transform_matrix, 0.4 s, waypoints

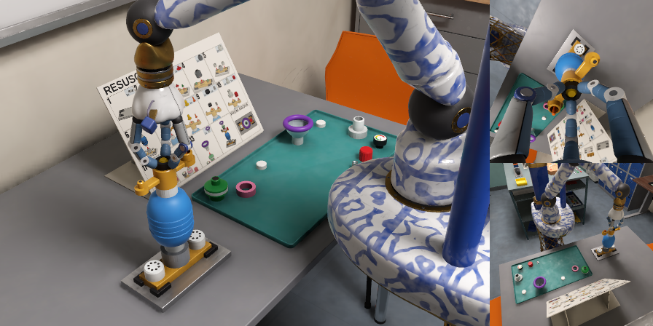R 428 326 277, 1 3 -100, 99 13 1, 25, tips 0 -20 145, 17 10 146, -19 11 145. Base. Camera -248 896 833, 54 -64 -55, -78 -63 -3
matrix: -0.130 0.991 0.009 0.428 0.991 0.130 0.035 0.326 0.033 0.013 -0.999 0.277; gripper: 0.025; thumb: 0.000 -0.020 0.145; index: 0.017 0.010 0.146; middle: -0.019 0.011 0.145
base: 0.000 0.000 0.000

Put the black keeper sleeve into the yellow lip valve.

matrix: -0.130 0.991 -0.001 0.428 0.991 0.130 0.001 0.328 0.001 -0.001 -1.000 0.276; gripper: 0.011; thumb: 0.000 -0.003 0.137; index: -0.004 -0.002 0.132; middle: 0.003 -0.002 0.133
base: 0.000 0.000 -0.001
